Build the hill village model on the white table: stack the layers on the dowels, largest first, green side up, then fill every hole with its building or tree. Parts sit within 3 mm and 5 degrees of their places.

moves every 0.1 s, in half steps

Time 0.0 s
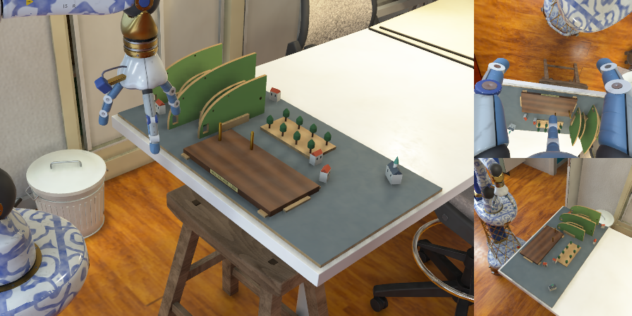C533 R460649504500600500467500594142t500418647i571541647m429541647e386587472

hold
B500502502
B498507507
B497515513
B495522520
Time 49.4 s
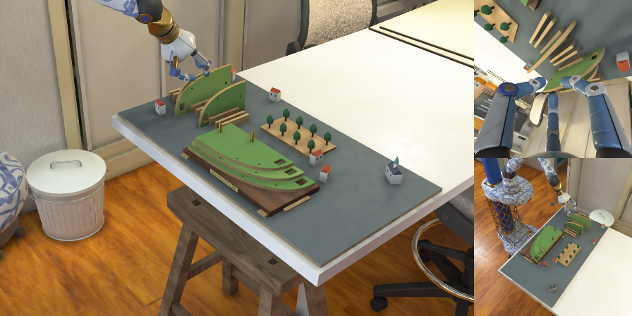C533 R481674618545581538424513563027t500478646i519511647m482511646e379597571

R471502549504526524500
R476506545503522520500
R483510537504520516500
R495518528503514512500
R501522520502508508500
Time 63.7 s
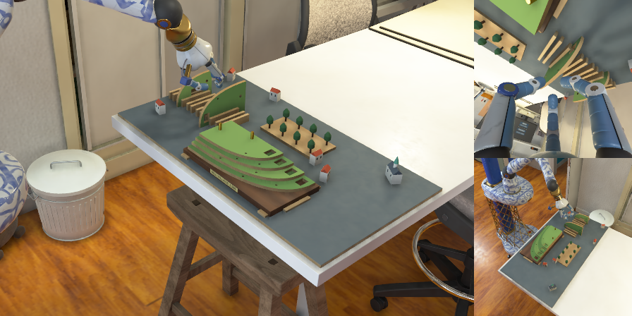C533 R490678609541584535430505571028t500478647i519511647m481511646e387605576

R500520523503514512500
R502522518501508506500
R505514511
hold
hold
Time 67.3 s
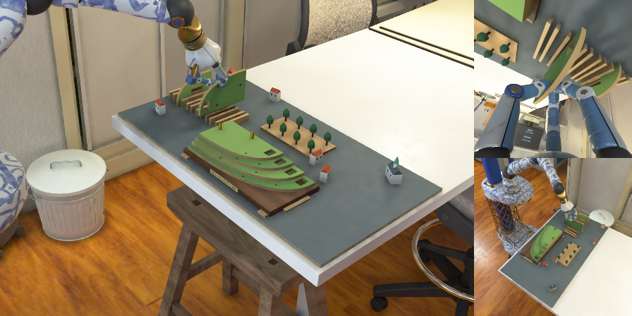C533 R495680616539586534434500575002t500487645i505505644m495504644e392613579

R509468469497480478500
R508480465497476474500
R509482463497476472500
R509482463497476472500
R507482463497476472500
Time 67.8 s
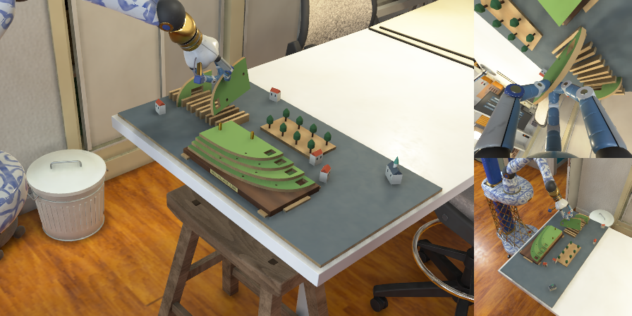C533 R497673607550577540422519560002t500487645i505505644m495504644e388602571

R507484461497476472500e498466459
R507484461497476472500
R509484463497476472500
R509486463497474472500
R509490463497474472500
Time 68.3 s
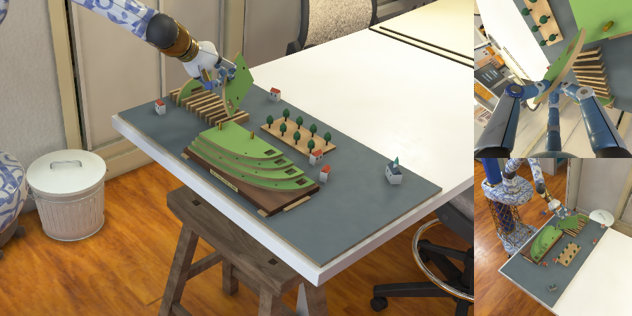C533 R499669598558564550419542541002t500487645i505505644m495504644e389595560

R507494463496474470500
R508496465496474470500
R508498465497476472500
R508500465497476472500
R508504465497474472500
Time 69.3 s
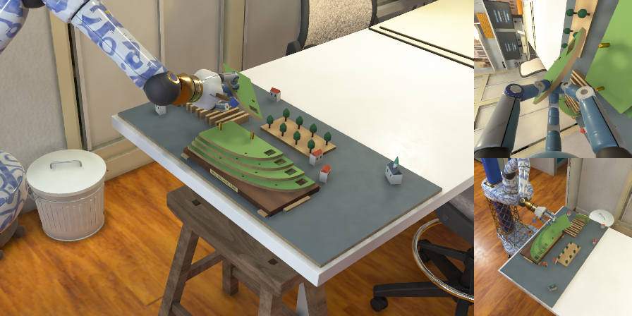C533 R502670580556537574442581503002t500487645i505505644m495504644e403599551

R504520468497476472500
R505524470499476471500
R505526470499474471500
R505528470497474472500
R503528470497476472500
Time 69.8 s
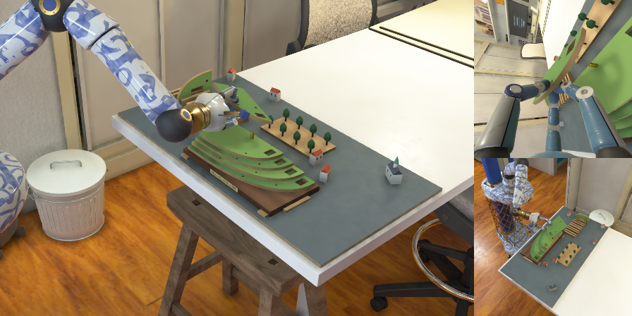C533 R503676572546527585466593489002t500487645i505505644m495504644e415610546

R501528473499476471500
R501528473499476473500
R502532475498480478500
R501536481498486484500
R501536489499492490500
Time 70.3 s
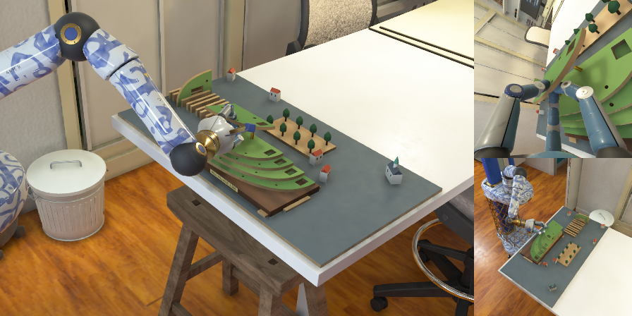C533 R503684566534520592490598482002t500487645i505505644m495504644e425622540

R501532496501496496500
R500518500
hold
hold
hold
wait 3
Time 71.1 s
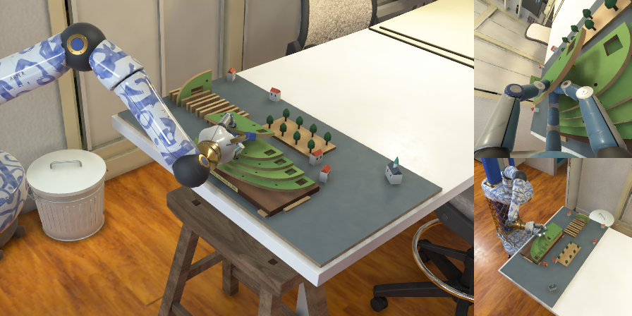C533 R503688565533519592492598482002t500487645i505505644m495504644e427626539

R498506500500498498500
R498514500498496499500
hold
R500504500
R498502500
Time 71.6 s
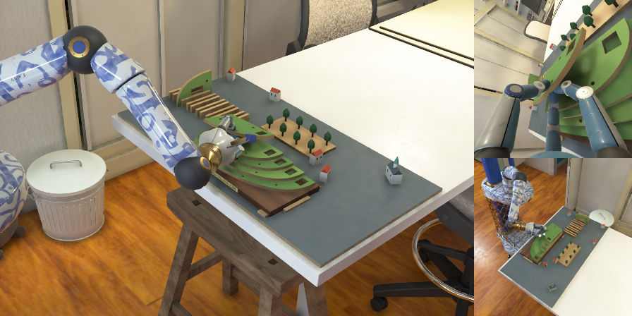C533 R503690565532520593493598481002t500487645i505505644m495504644e428628539

R500506500
R500508500
R500506500
R500506500
R500506500
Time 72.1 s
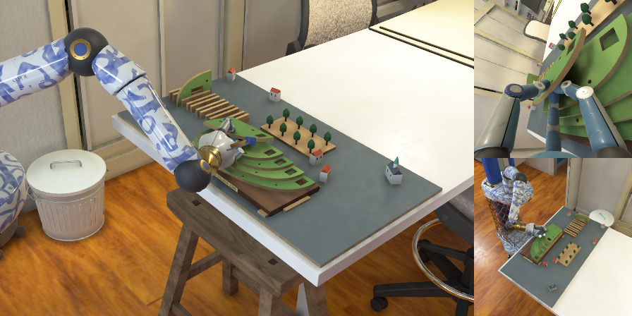C533 R503692566531520593493598481002t500487645i505505644m495504644e428629539

hold
Ri472482473
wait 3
R500500500494500501500t500514492i484490488m516490488
R500498500488500503500t500501500i499500500m501500500
R500496502483500506500t500499500i501500500m499500500
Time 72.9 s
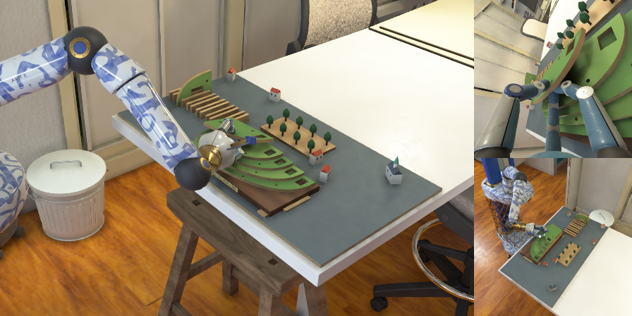C533 R503693565531524592492597477003t500486646i505505644m494505645e428628540

R501496504479500507500t500499500i501500500m499501500
R500498500477498506500t500498499i501500499m499500499e484484527
R499498496479498505500t500498499i502500499m498500499
R498498490486500503500t500492500i510504500m491504500
R495500487494500501500t500491500i511505501m490505501
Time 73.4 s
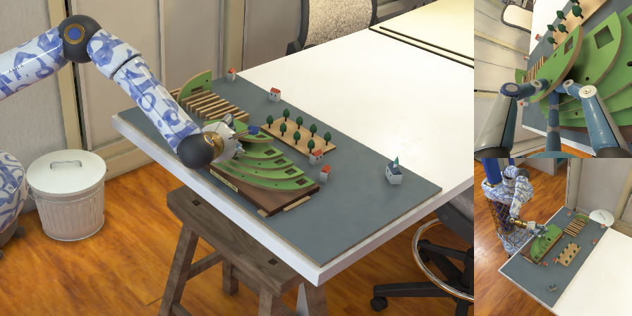C533 R503692564529541587487591461012t500481646i509507644m490507645e425624544

R495500487t500494501i510504502
R497500488t500500501
R498500490t500503501m497501501
R497502488
R494502483
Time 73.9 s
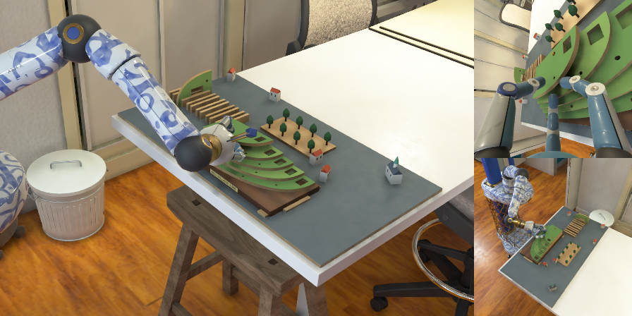C533 R502693561529541586487591461028t500478647i519511646m482511646e425624543

R492498477
R493474479
R493452487500502502500
R493442506500510508500
R492448525502518516500
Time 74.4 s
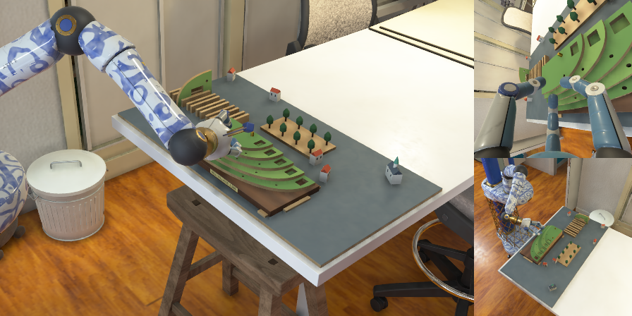C533 R500685558531542585483591462028t500478647i519511646m481511646e422617543

R492464541503524522500
R494480549504528524500
R495488553504528526500
R492488551504528526500
R492488551504528524500
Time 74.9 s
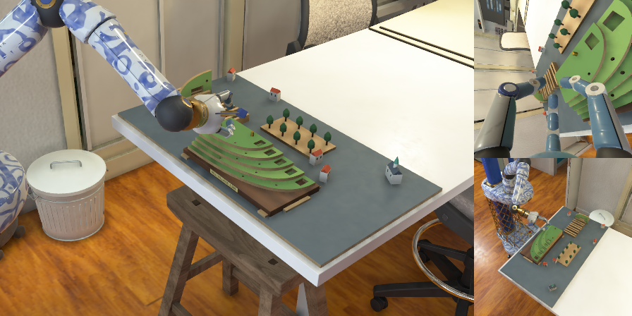C533 R499679570541546579456586473028t500478647i519511646m481511646e411607551

R489490552504528524500
R489492552504528524500
R489492552504528524500
R487492553504528524500
R482494552504528526500e454482528
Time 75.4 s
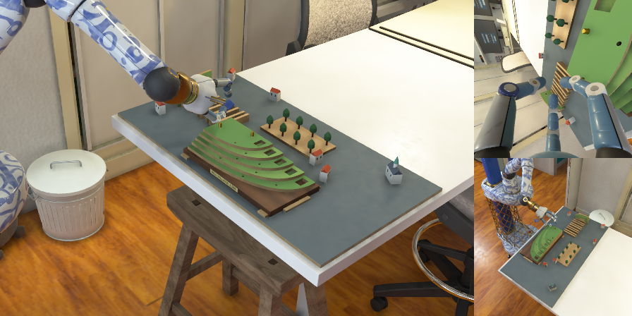C533 R496677584550552569433574492028t500478647i519511646m481511646e399600558

R482494552504528526500e455484526
R481496554504528524500
R480496552504528524500
R478498551503528526500
R476498553503528526500
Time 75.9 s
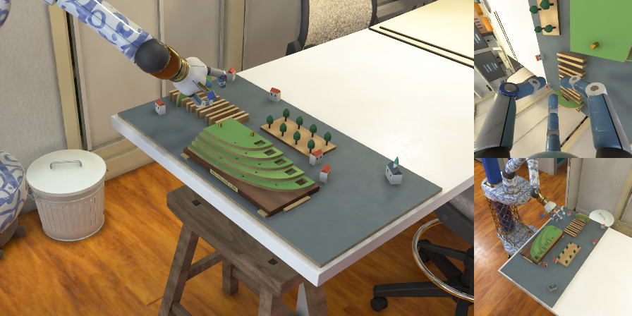C533 R491676597553562559418556514028t500478647i519511646m481511646e388596563

R474500554504528524500
R474500552504528524500
R472500551504528524500
R470502551504528524500
R470504553504528526500
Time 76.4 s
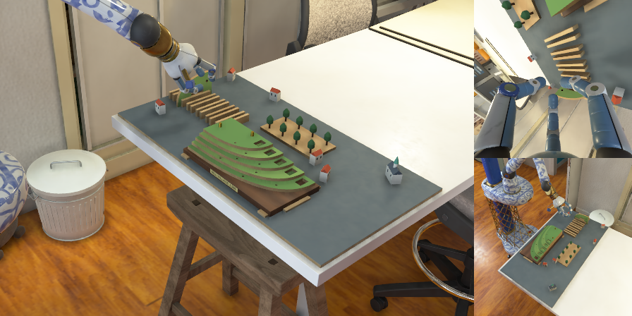C533 R484677611552571548415536538028t500478647i519511646m481511646e380596569

R470504551504530526500
R468504552504530526500
R466504552504528526500
R468504552504528524500
R469506549504528524500
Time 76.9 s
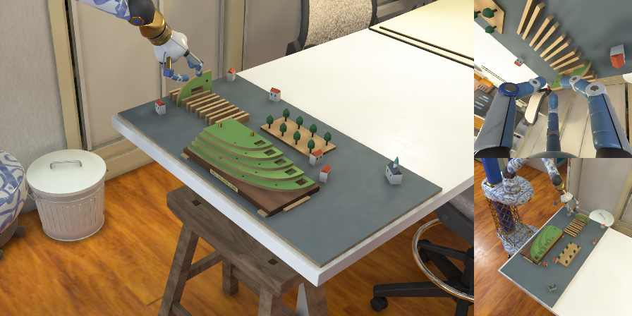C533 R476678625546580539422515561028t500478647i519511646m481511646e372603580

R469506549504528524500
R476510545505524521500
R485516539504520516500
R493522529503512512500
R499522521502506508500
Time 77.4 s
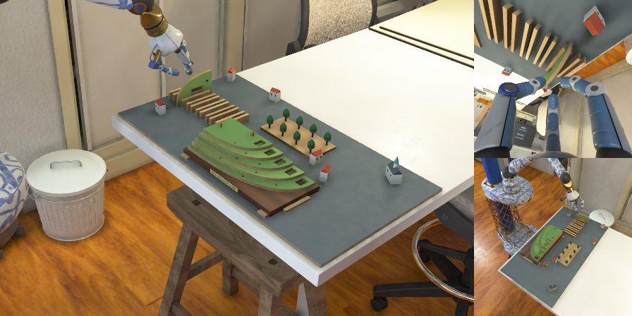C533 R470682636539586533434501575028t500478647i519511646m481511646e371611588

R503514512
hold
hold
hold
hold
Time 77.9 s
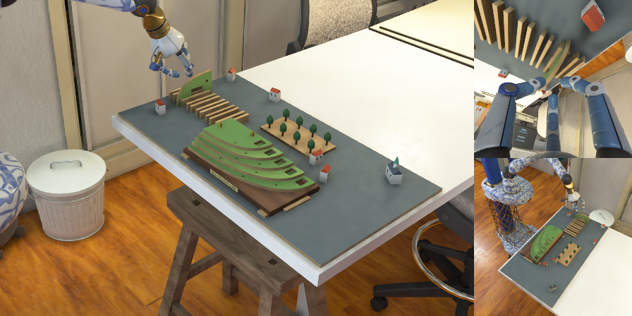C533 R471684638538586533435499576028t500478647i519511646m481511646e372613589

R505512505
R511524510500502500500
R515532511
R516532513
R513526509
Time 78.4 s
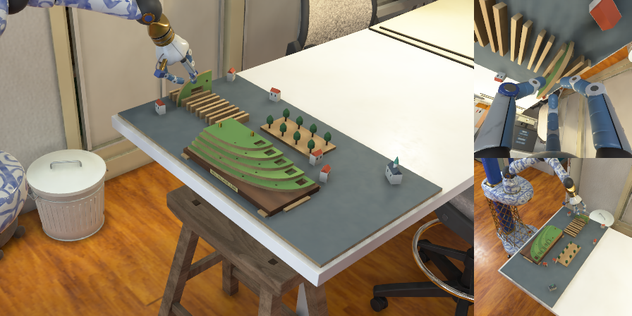C533 R474691640538587533436499576028t500478647i519511646m481511646e375618591

R508520508
R503510503
hold
hold
R500500500
Rt500503500i498499500m502499500
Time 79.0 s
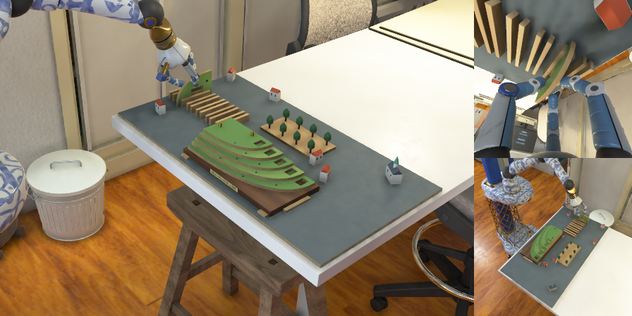C533 R474693641538586533435499576028t500478647i519511646m481511647e377620591

Rt500506500i496498500m504497500
hold
Rt500506500i496498500m504497500
Rt500506500i496498500m504498500
Rt500506500i496498500m504498500
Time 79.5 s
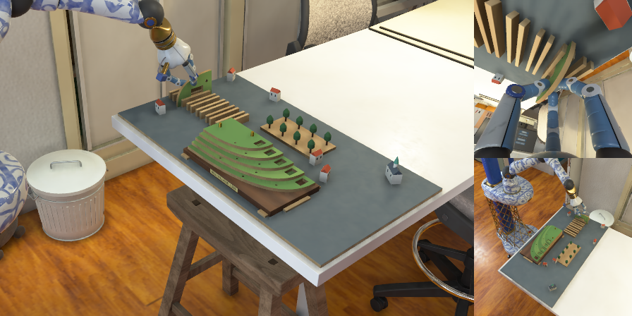C533 R474693641538586533435499576015t500486647i514508647m486508647e377620591

Rt500501499i496498500m505497500
Ri501500500m505497500
Rm505496499
Ri502500500m506496499
Rt500504499i496497499m503497498
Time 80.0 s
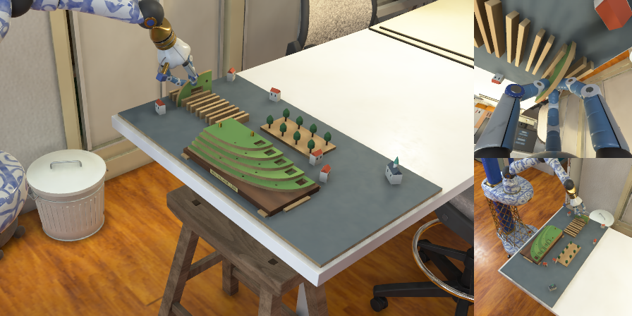C533 R474693641538586533435499576012t500485647i514508647m491506647e377620591

Rt500507497i491495496m506495496
Rt500511495i488493494m509493493
Ri491494495
R500496500t500511495i496494497m507492495
R500482500t500509496m506492496
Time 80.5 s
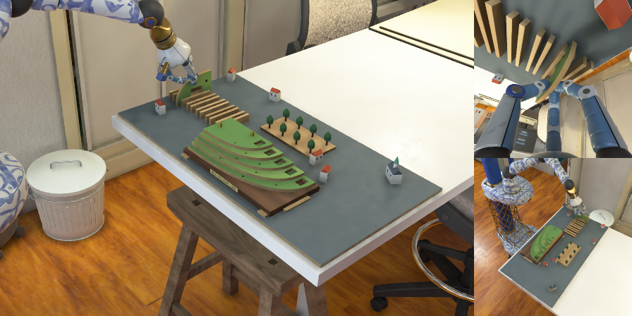C533 R475692641538586533435499576005t500487646i507506645m494506645e377620591

R500464498m505492496
R501444496500498498500m505491496
R504434491499494494500
R512450472498486486500i493495496m508493495
R519472454499480480500
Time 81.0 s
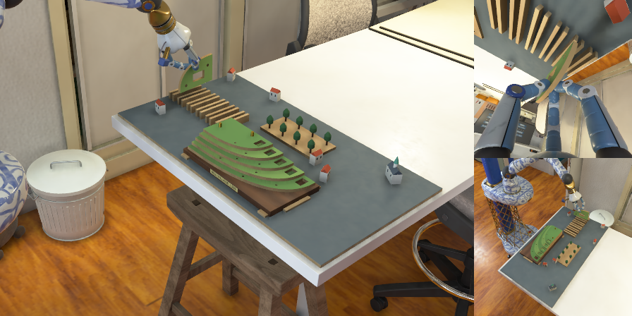C533 R476679637542584535430505572004t500486647i507506645m494505646e375614588

R523486445500476475500
R523488445499474471500
R523488443497474472500
R523486443497474474500
R525488442497474474500e522460447
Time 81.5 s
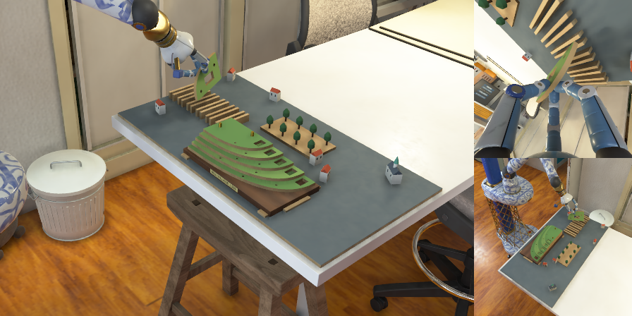C533 R483676622552573545419525553004t500486647i507506644m494505646e376601576

R525488442499474471500e524466448
R523490445499472471500
R521492445497472474500
R522496447497472474500
R522496449499472471500
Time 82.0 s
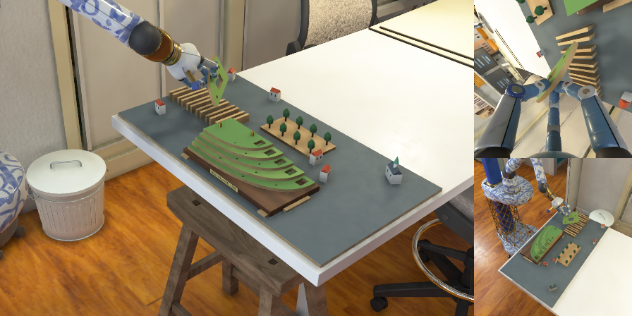C533 R488674607556560557417546532004t500486647i507506644m494505646e383594565

R522496449499474471500
R522498447497474472500
R520502449497472472500
R521504451499472471500
R521506451499474473500
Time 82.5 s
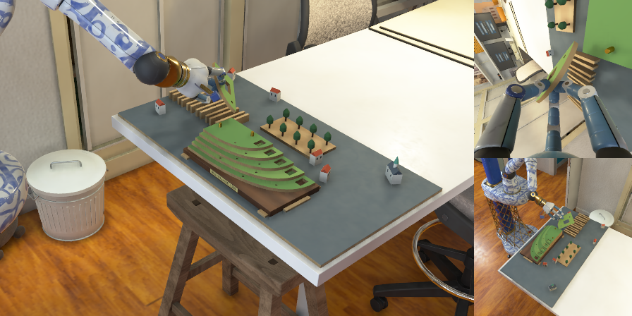C533 R494674594554547569427567511004t500486647i507506644m494505646e392597562

R519506452499474473500
R517508454499472473500
R520510456499472473500
R518512456499474473500
R516514457499474473500
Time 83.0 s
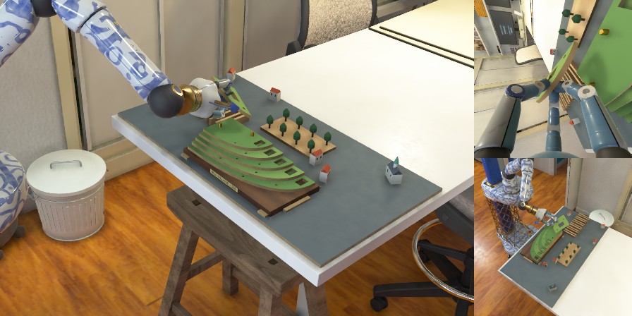C533 R498676583546537581445583494004t500486647i507506644m494505646e405605557

R516516459499474471500e555550482
R517518461499474473500
R515518463499474473500
R515518463500474475500
R512522468500478477500
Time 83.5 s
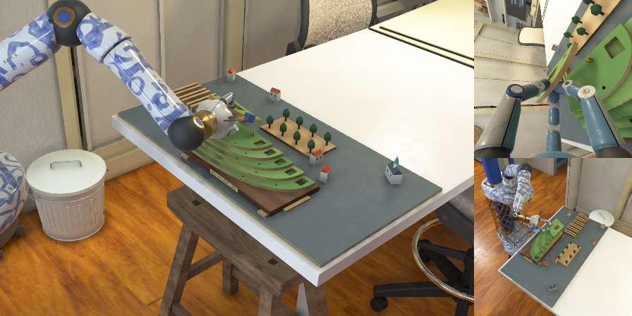C533 R502680573533529590470593482004t500486647i507506644m494505646e419618550

R510528475500484484500
R504530484501490489500
R502530493
R501520498
R500506500500500500500
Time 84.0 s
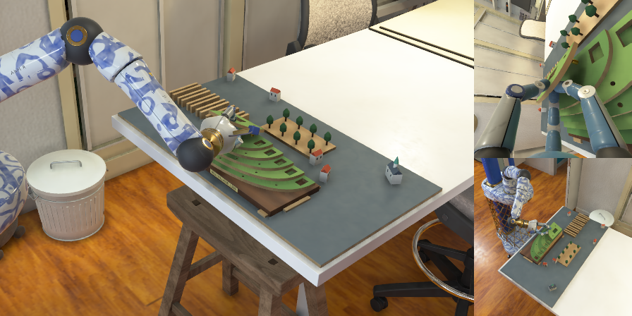C533 R503687570530526592477595480004t500486647i507506644m494505646e425626546

hold
hold
R500500500
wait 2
R500504500502500500500
R499508502506498499500
R499510502506498499500
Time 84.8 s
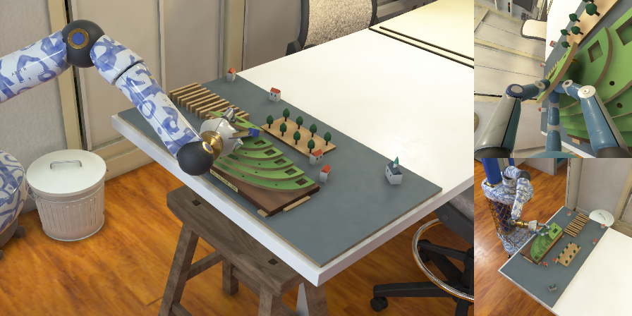C533 R503688570529524593478596482004t500486647i507506644m494505646e426627546

R500506502504500499500
R500502500
R500502500502500500500
R500504500
R500506500
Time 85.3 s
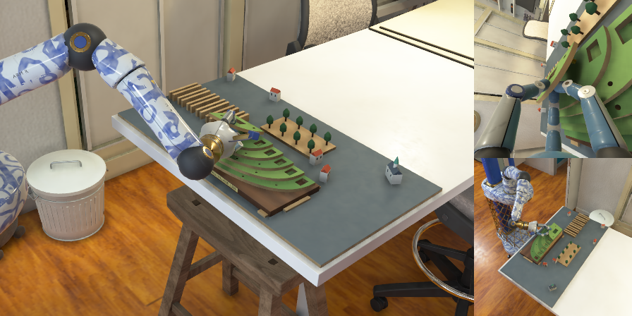C533 R503689571529522593478596484004t500486647i507506644m494505646e426629545

R500506500496500501500
R500504500490498502500
R498504500480496503500
R498504500471496501500
R498502500469496502500
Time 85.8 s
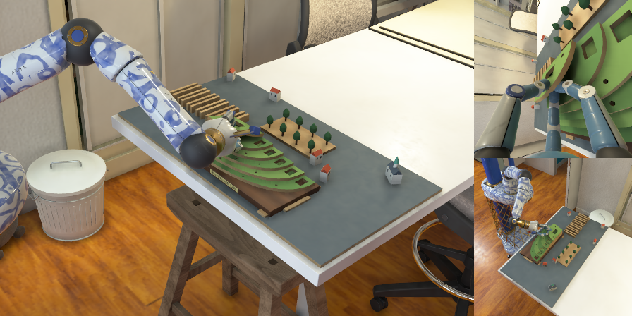C533 R502691570526537589477592468005t500486647i507506645m494506646e425627548

R500502500472498503500
R500502500474498503500
R500502500476498502500
hold
hold
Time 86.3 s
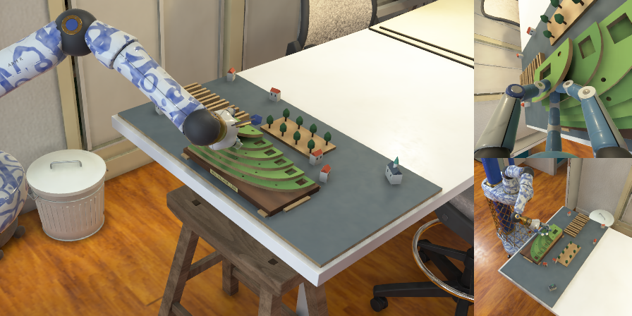C533 R502692570524553582476585452005t500487646i507507645m494507646e422624553

R500502500498500500500
hold
hold
R500500498492498502500
R499500496485498506500
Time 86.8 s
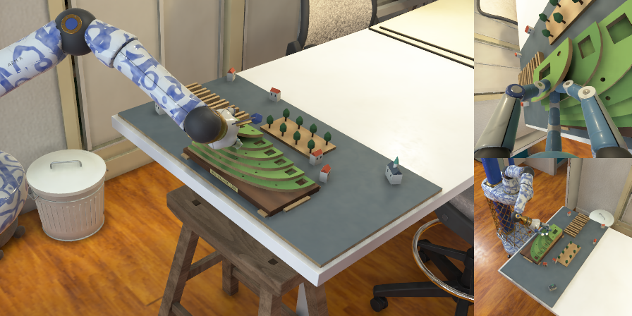C533 R502692570523556580476582449006t500487646i507507645m494507646e421624553

R499500496479498507500
R499500494477498508500
R498498492473498509500
R499498494473498509500
Rt500507497i496495497m505495496
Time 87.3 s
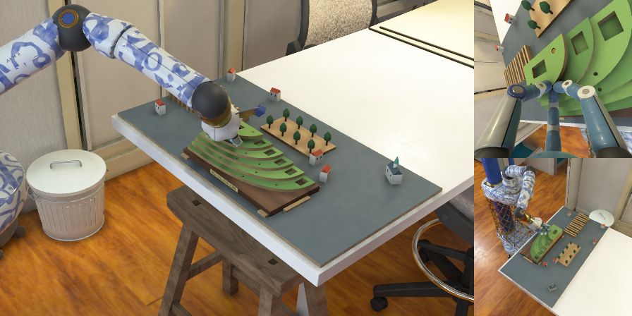C533 R502692568517573567471568433001t500490645i506506644m494504646e419623557

R500500500494500501500t500504499i498497499m504497497
hold
hold
hold
R500498498t500503498
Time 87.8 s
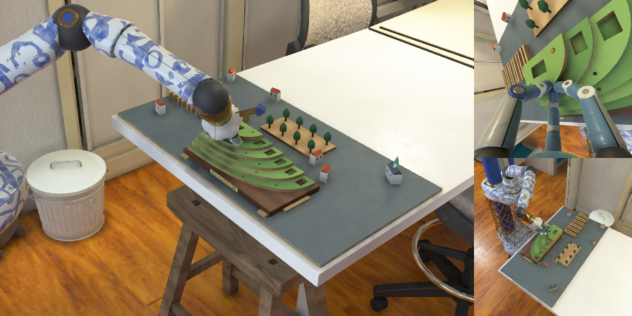C533 R502692568517573566471567432002t500490646i507506645m494505646e419624557

R499498494t500499499i502499499m500498498
R497494486t500491500i509503501m491504500
R495484479t500486501i514507502m485507501
R494468477i513507502m485508502
R495456481
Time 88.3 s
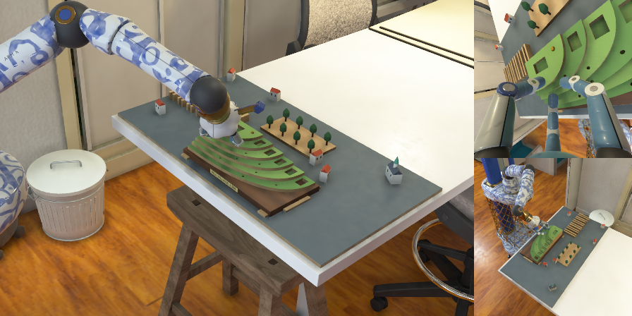C533 R501687564517573566471568432030t500476647i520511647m481511647e418621556

R497442486
R498436492t500499500
R499440494e492482494
R499452496
R500472500
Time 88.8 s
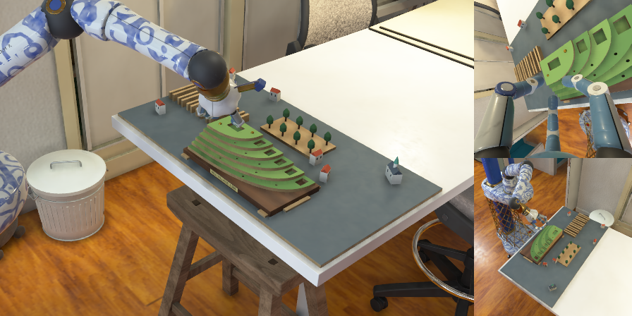C533 R500673562517573566471567432035t500475647i522513647m478512647e416615554

hold
hold
hold
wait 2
B503499500
B508498500
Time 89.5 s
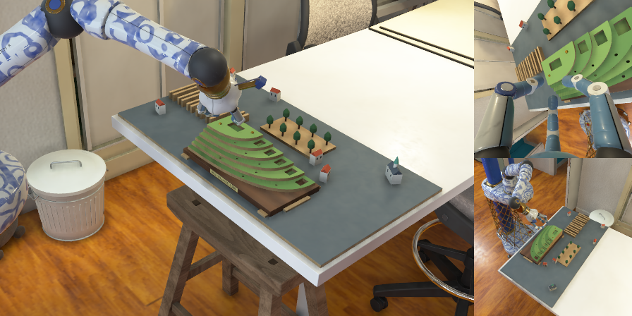C533 R501672563517573566471568432035t500475647i522513647m478512647e416615554

B514496501
B520495501
B526493501
B531491501
B535490501
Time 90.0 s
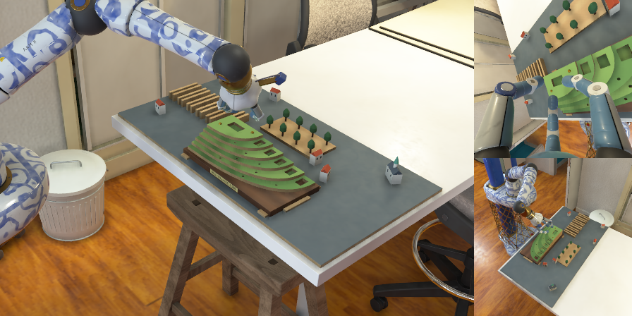C533 R513672569517573566471568432035t500475647i522513647m478512647e427615559

B538490501
B540489501
B542488501
B544487501
B544488501
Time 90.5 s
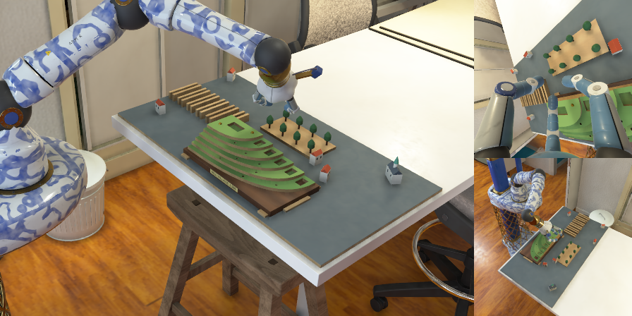C533 R534672579516573566471568432035t500475647i522513647m478512647e447615568

B543488501
B541489501
B538489501
B534490501
B530491501
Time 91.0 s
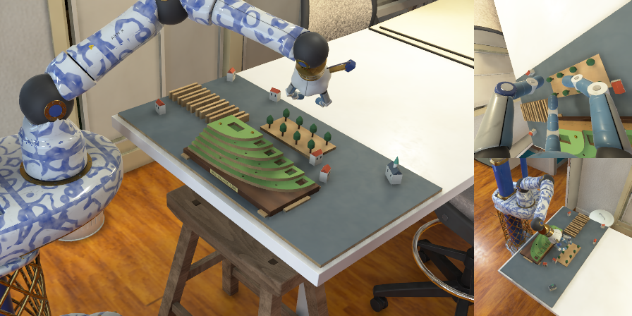C533 R553673588516573566471568432035t500475647i522513647m478512647e467615577

B526493501
B521495501
B515496500
B508497500
hold
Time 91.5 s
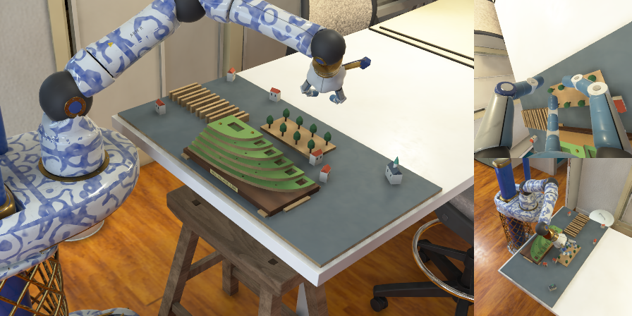C533 R561673592516573566471567432035t500475647i522513647m478512647e476615582

hold
hold
hold
hold
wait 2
R503496503500504500500
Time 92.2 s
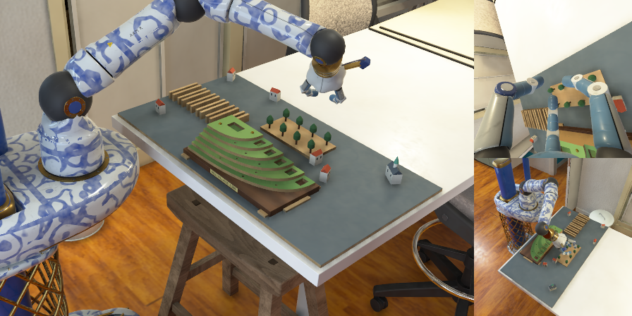C533 R561672592516573566472568432035t500475647i522513647m478512647e476615582

R508490508502510500500
R512480514504518499500e483480504
R517472518506528500500e474470504
R520462524508538500500e467462506
R526454529513546501500e457458509
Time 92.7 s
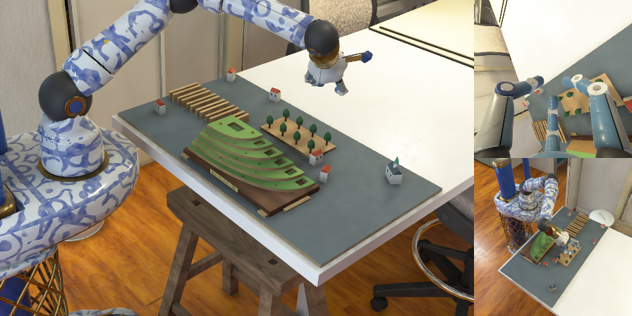C533 R565667595529570565458570442035t500475647i522513647m478512647e471609583

R524444531519554503500e448452507
R520436528524560506500e441446505
R515432527531566507500e432442499
R508432523537570509500e426440492
R502436510537570507500e425444482
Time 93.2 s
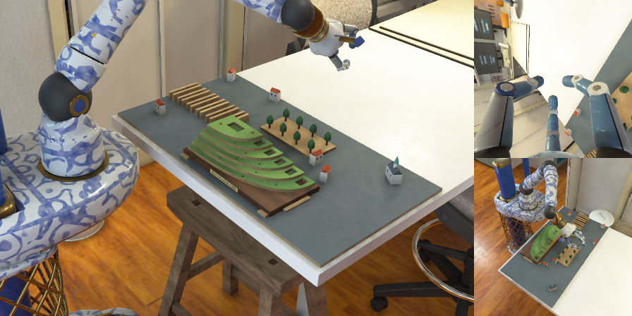C533 R571650602560558556435575492035t500475647i522513647m478512647e456596583

R506448484522562498500e435450473
R515464455510562491500e449464478
R528478425526584496500e464484503
R532488405555608498500e473504534
R519492394577618495500e479518555
